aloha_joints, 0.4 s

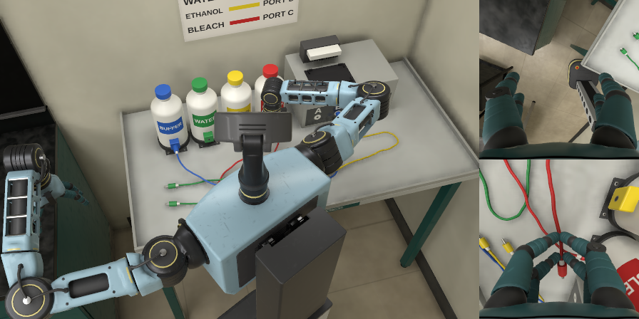R joints 55 82 -67 120 80 -80 53, 388 -344 97, 1 1 -100, 96 -27 1, 0, tips 18 -6 132, 19 8 132, -19 13 132, -19 -5 131. L joints 99 77 -74 108 -80 112 -57, 409 366 316, 0 0 -100, 0 -100 0, 112, tips 19 66 131, 19 -66 131, -19 -66 131, -19 66 131. Torso joints 769. Base. Camera -389 349 1325, 50 -35 -79, -62 -79 -4
[1.724, 1.337, -1.299, 1.881, -1.399, 1.959, -0.988, 1.00, 0.019, 0.066, 0.131, 0.019, -0.066, 0.131, -0.019, -0.066, 0.131, -0.019, 0.066, 0.131, 0.951, 1.439, -1.177, 2.088, 1.392, -1.403, 0.916, 0.00, 0.018, -0.006, 0.132, 0.019, 0.008, 0.132, -0.019, 0.013, 0.132, -0.019, -0.005, 0.131, 0.769, 0.000, 0.000, 0.000]

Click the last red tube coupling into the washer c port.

[1.724, 1.335, -1.300, 1.880, -1.401, 1.958, -0.988, 1.00, 0.019, 0.066, 0.131, 0.019, -0.066, 0.131, -0.019, -0.066, 0.131, -0.019, 0.066, 0.131, 0.873, 1.755, -1.226, 2.046, 1.525, -1.200, 0.616, 0.00, 0.018, 0.028, 0.106, 0.019, -0.038, 0.090, -0.019, -0.033, 0.093, -0.019, 0.038, 0.091, 0.769, 0.000, 0.000, 0.000]
